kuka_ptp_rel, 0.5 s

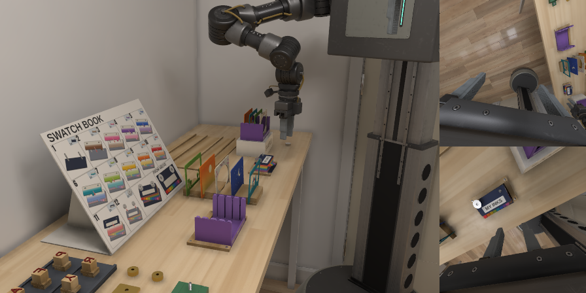R joints 79 23 -121 135 -71 -32 92, 291 -193 122, 0 0 -100, -95 -31 0, 38. L joints 135 32 -133 90 -75 37 138, 550 351 480, 0 0 -100, 0 -100 0, 110. Torso joints 897. Base. Camera 1281 705 494, -59 -75 -30, -79 62 0

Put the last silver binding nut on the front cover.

R: PTP_REL {A1 -9.15, A2 3.20, A3 -3.59, A4 -1.15, A5 1.47, A6 -10.82, A7 -50.66}
L: PTP_REL {A1 0.13, A2 0.17, A3 0.04, A4 0.26, A5 -0.02, A6 -0.08, A7 0.09}
